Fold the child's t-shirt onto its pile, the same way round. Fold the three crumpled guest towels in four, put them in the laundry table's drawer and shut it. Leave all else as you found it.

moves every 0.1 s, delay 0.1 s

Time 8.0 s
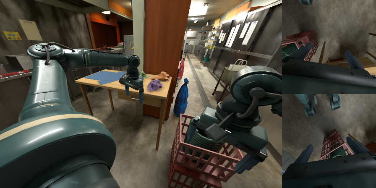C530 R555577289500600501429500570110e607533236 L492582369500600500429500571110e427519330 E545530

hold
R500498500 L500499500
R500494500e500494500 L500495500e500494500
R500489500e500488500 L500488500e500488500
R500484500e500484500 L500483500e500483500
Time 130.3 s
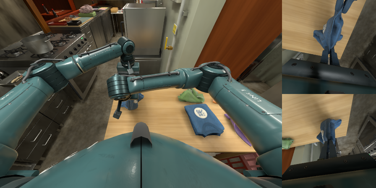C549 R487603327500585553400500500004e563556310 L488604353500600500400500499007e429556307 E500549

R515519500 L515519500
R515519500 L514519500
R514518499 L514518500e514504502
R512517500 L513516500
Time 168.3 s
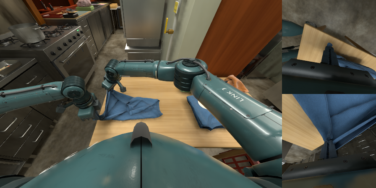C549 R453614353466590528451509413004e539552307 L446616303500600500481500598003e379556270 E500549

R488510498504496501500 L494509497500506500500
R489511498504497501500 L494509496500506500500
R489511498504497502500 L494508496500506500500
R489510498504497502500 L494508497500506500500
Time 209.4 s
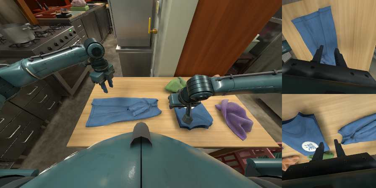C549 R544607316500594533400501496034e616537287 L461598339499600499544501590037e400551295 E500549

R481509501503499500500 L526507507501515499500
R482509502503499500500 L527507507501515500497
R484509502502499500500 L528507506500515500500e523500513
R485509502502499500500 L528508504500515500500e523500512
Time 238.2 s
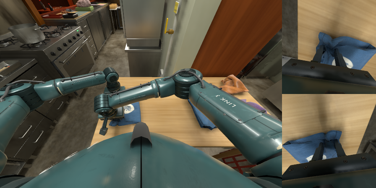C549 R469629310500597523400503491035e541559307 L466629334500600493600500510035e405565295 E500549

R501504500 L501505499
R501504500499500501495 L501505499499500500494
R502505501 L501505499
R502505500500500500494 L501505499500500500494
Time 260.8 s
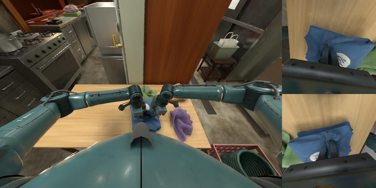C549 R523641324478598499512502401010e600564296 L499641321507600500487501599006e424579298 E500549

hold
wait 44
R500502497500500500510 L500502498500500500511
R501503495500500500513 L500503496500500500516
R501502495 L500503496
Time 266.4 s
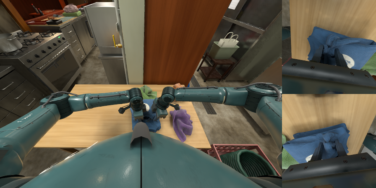C549 R523642320478598500512502401044e601564295 L500642318507600501487500599044e424580297 E500549

R500500498500500500506 L500501497500500500505
R500501497 L500501496
R500500497499500500505 L500501497499500500505
R501500497 L500501497
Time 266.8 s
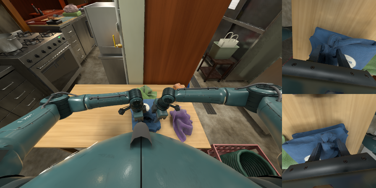C549 R523642319478598499512502401055e602565295 L500642316507600501487500599054e424580297 E500549

R501500498500500500505 L500501497500500500506
R500501497 L500501497
R500501497500500500506 L500501497500500500505
R501500497 L500501497
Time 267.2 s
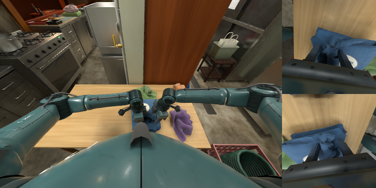C549 R523642318478598499512502401066e602565294 L500642315507600501487500599065e423581297 E500549

R501500497500500500505 L500501497499500501505
R500500497 L500501497
R500500497500500500505 L501501497499500500506
R500501497 L501501497
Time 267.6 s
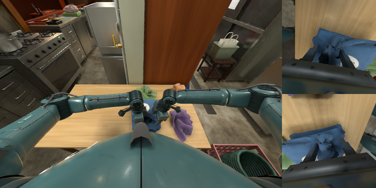C549 R524642316478598499512502401076e603565294 L500642314507600501487500599076e424581297 E500549

R500500497 L500500497
R501496498 L500496498
R501491500 L500491499
R500487500 L500487500
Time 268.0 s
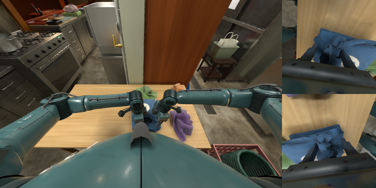C549 R524640316478598499512502401076e604564293 L500640313507600500487501599076e423580297 E500549

R500485500 L499485500
R501485501 L498484500
R502485500 L498484500
R503484500 L497483501
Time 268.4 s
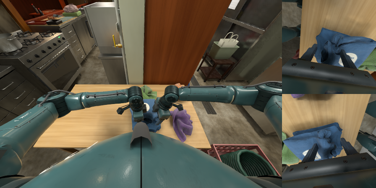C549 R524634316478598499512502401076e605561293 L500633313507600500487501599076e422578298 E500549

R503484500500500500495e504489500 L497483500500500500494
R504484500 L495485500
R506485501500500500495 L493485500500500500495
R508485500 L490485500
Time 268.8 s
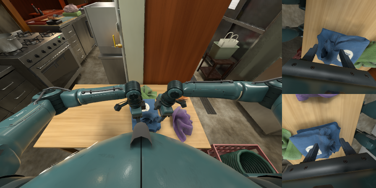C549 R526626316478597500512502401066e608556293 L497626313507600500487501599065e420574299 E500549

R510486500500500500495 L488486500500500500495
R513487500 L486487500
R514487500499500500495 L484488500500500500496e485489498
R515488500 L483489500
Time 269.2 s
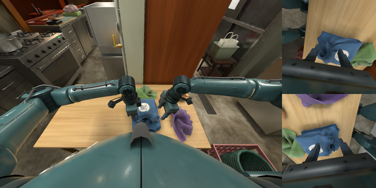C549 R532620316478597499512502401056e613553289 L491620313507600501487500599056e414571298 E500549

R515490500500500500497 L483490500500500500496
R514491500 L483491500
R514492500500500500497 L484493500
R513494501 L486495500
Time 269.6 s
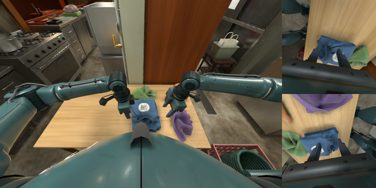C549 R538616316478597500512502401050e618551285 L484616313507600501487500599052e407568295 E500549

R511496500 L488496500
R506498500 L493498499
R502499500 L498499500500500501497
L500500500
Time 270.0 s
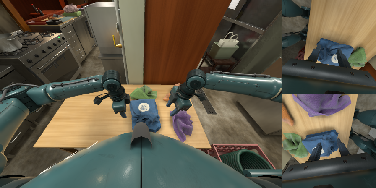C549 R541615316478597499512502401050e620550282 L480615313507600501487500599049e404567294 E500549

hold
hold
hold
R497503500500500499500 L502504501
R494507500500500498497 L504507502
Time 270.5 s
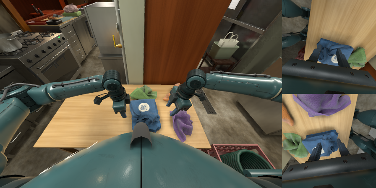C549 R541615316478598499512502401050e619550283 L481615313506600501487500599049e405567294 E500549

R493509500500500497500 L506509502
R492509500500500496500 L507509501500500501497
R491511500500500496500 L507510502
R491512499500500496500e486502513 L507512503500500501500
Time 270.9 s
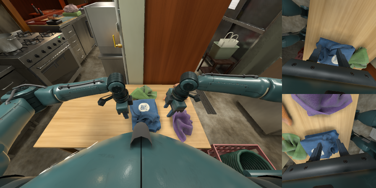C549 R537619316483599499512501401047e614552288 L483620314505600501487500599046e408569295 E500549

R491513500501501495500 L507513502500501502500
R491513500501501495496 L507514501500501502496
R491515499500500495500 L507515501
R492515500500500495500 L506515502500500501500
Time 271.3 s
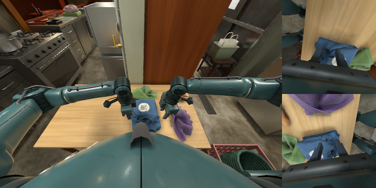C549 R533626316491600500512501401043e608554293 L487626314503600500488500599042e412572296 E500549

R493515500500500495500 L505515502500500502500
R494516500500500495497 L505515501
R495516500500500496500 L504516500500501501500
R496516500500501497500 L504516500500501501497
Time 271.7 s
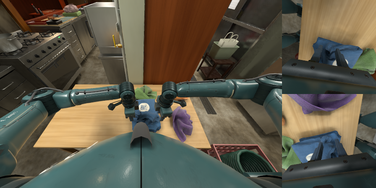C549 R530633316498600500512500401040e601558297 L489633315501600500489500599042e416575296 E500549

R497516499 L503515500
R498515500501500499500 L503515500
R498515500 L502515500
R498515500 L502514500
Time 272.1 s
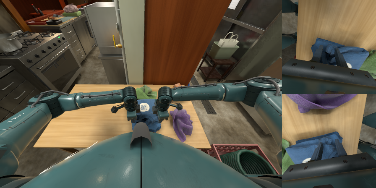C549 R529640316500600500511500401040e598561298 L490640315500600500489500599039e418578296 E500549

R499514500 L502513500
R499513500 L501512500
R499511499 L500510500
R500512499e497503501 L500509500
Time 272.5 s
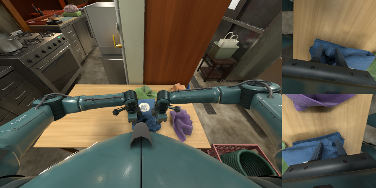C549 R528644316500600501511501401040e597564298 L490645315500600501489500599039e419580296 E500549

L500508500
R501511499498500500487 L500507500499500500487
hold
hold
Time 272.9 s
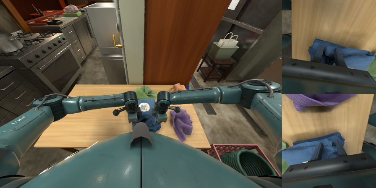C549 R529644317499600503510503401031e597563299 L491645316501600503489498599027e419580295 E500549

hold
R501511494496499499497
hold
R501511493496499499490 L500507496497500500490
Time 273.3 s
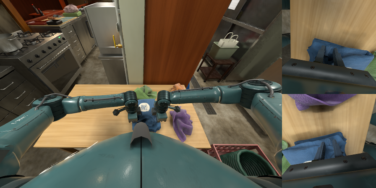C549 R528644318499600503511503401025e597563299 L491644316501600503488498599027e419580295 E500549

L500507496497500500490
hold
L500507494497501501496
hold
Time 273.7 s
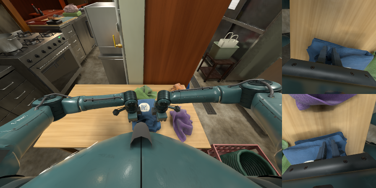C549 R528644318499600503511504401016e597563298 L491644317501600503488498599015e419580295 E500549

hold
R501512491496499498492 L500507495497501500493
R501512491496499498492 L500507495497501500493
R502512491496500499493
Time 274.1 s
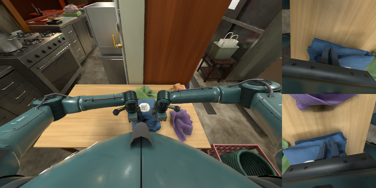C549 R528644318499600504511504401009e597563299 L491644316501600502489498599007e419580295 E500549

L499507495
hold
hold
hold
R502512492
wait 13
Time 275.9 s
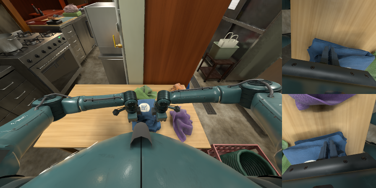C549 R528644318499600503510503401008e597563299 L491644316501600502489498599007e418580295 E500549

hold
hold
hold
hold
hold
hold
hold
hold
hold
L499507496498500501500
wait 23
R501505496498499499497 L500502498498500500497
R501499499499500499500 L500498500499500500500
R501497500 L500496500
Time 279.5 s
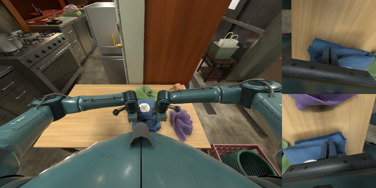C549 R528643317499600504510504401004e597563298 L491644316502600502489499599003e418580295 E500549

R501497499498500500497 L499494499
R501497498498499500500 L499494499499500501500
R501496498498499499500 L500495499499500501497
R501497498498500499500 L500497499
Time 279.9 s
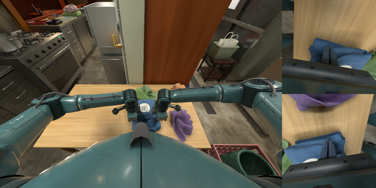C549 R529641317500600501511501401003e597562298 L490641315501600501489499599002e418579296 E500549

R501498498 L500498498499500500500
R502498498 L500498497
R502498497 L500498497
R502499496 L500499496
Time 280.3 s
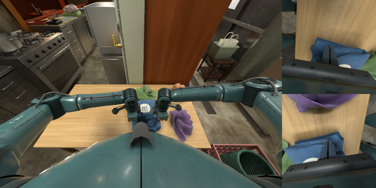C549 R529640316500600500511500401003e598561298 L490640314500600500489500599002e418579296 E500549

R502499496 L500499495
R502499496 L500500494
R501499495 L500500493
R501499495 L500499493
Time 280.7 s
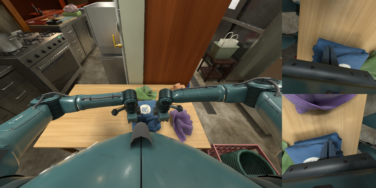C549 R530640314500600500511500401003e599561297 L491640312501600500489500599002e417579295 E500549

R502500495 L499499494
R502500495 L500500494e499498501
R501500495 L500500494
R501500496 L500500494
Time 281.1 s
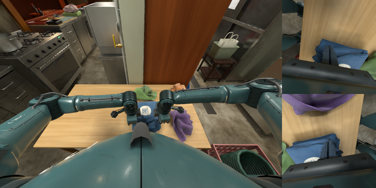C549 R531639311500600500511500401003e600561297 L490639309501600500489500599002e417578295 E500549

R501500496 L500501495
L500501497
L500500499
hold
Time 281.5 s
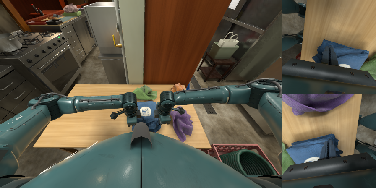C549 R531639310500600500511500401003e601561296 L490639308501600500489500599002e417579295 E500549

hold
R500501500
R501503500 L500503500
R501506501 L500506501
R501508501 L500507501
R500508501 L500507501
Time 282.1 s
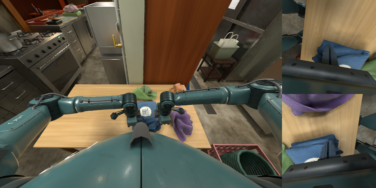C549 R531641311500600500511500401003e601562296 L490641308500600500489500599002e417579295 E500549

R500507501 L500507500
R501507500500499500510 L499507500500501501510
R501505498 L500504498
R501502497500500500508 L500502496500500500515
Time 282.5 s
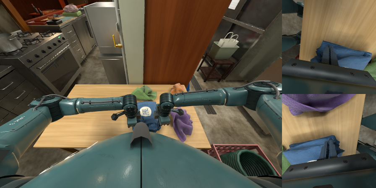C549 R531644311500600500512500401012e600563296 L490644308500600500489500599008e417580294 E500549

R501502496 L500501496
R501502497500500499505 L500500497500500500505
R501502496 L500500497
R501502497499500500505 L501500497500500500505
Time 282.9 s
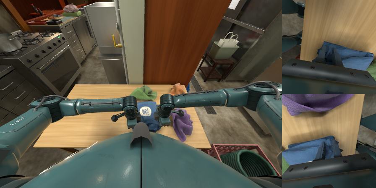C549 R531643309500600500512500401023e601563296 L490644306500600500489500599022e417581294 E500549

R501502497 L501501497
R501502497500501500505 L500500498500500500505
R501502496 L500500498
R501502497500500499505 L500500498500500500505
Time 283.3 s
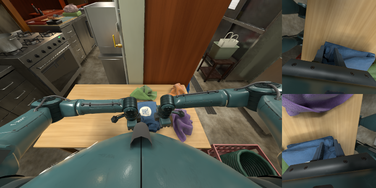C549 R531643308499600500511501401032e601563295 L491644305500600500489500599032e417581294 E500549

R501502496 L501501497
R501502497499500500505 L501500498500500500505
R501502496 L501500498
R500501497 L500499498
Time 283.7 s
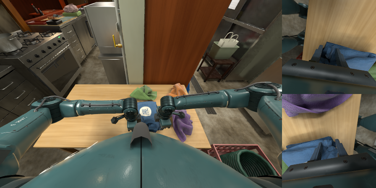C549 R532644307500600500511500401042e602564295 L491644304500600500489500599042e417581294 E500549

R501497497e499495502 L500495498
R501491498 L500489499
R501486499 L499484500
R501484500 L498483500
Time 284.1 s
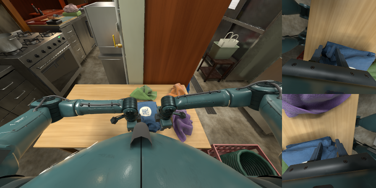C549 R532641306500600500511500401042e602561295 L491640303500600500489500599042e416580294 E500549

R501482501 L498482500
R502481501 L497482501
R503482500 L496482500
R504482500 L495483500
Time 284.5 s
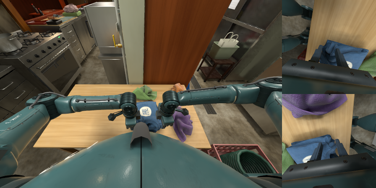C549 R533633306500600500511500401042e605557295 L490632303500600500489500599042e415577295 E500549

R506482501 L493483501
R508482502 L490483502
R510482502 L487484503
R512483503 L485485503
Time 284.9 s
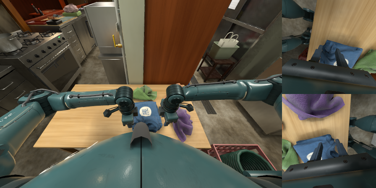C549 R536625307500600500511500401042e609552293 L486624304500600500489500599042e411573295 E500549

R514484504 L482486504
R516485505 L481487505
R516486505 L480488504
R516487505 L479490505
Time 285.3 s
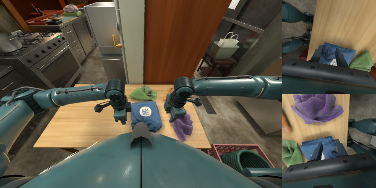C549 R542618309500600500511500401042e614548288 L478618306500600500489500599042e403568292 E500549

R516489505 L479492505
R515491504 L481493504
R514492504 L483494504
R512494504 L485496504
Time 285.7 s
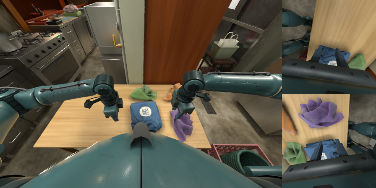C549 R549613311500600500511500401042e619546283 L469615307500600500489500599042e396565288 E500549

R507497502 L491498502
hold
R500500500
hold
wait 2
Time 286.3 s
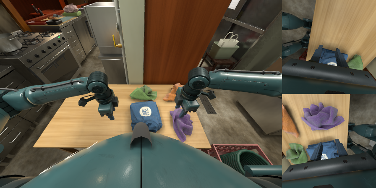C549 R552611311500600500511500401042e620546282 L466614308500600500489500599042e394564287 E500549

R497501499501503500504e497496503 L502500505500503500503
R493503499501507500509e496499505 L505501511500507500508
R491504499501509501500e495503505 L506502514500509500500
R490504498502510501506e495504505 L506502515500510500506
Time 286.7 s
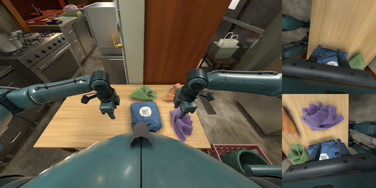C549 R549613311499600501502501400051e619546284 L468615312500600500498500600050e396564289 E500549

R489504497502511501500e494504506 L507502516500511500500
R489505497502512500507e494504507 L508502516500512500506
R488504498502513501500e491503508 L509502517500512500500
R487505498502514501508 L510503517500513500507
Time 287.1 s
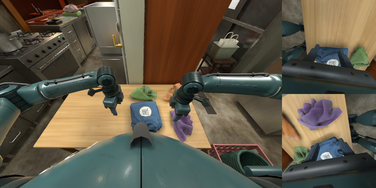C549 R544614310499600504484504401064e616547287 L471615319500600500516500599062e401564293 E500549

R486505497502514501500 L510504518500514500500
R486505497502514501507 L511503518500515500507
R486506497502515501500 L512503517500515500500
R485506497503516501509 L513504516501515500508
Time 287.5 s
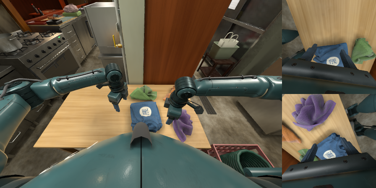C549 R538617308499600508462507408080e611550291 L476617327500600499538501593076e408564297 E500549

R485506497503517501500 L513505515501516500500
R485506498502517501509 L513505515500517500507e515496509
R485506498502517501500 L514505514500517500500
R485506498503517501503 L514505512500516500508
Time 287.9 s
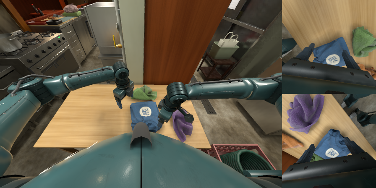C549 R531620307500599512440509421097e605554295 L482619334499600499560501580092e415563301 E500549

R485505497503516502500 L515506510500516500500
R485505497503516503500 L515505508500517499500
R485505498503517503500 L516505507501517499500
R484504498502517503500e484508507 L517505506501516500500
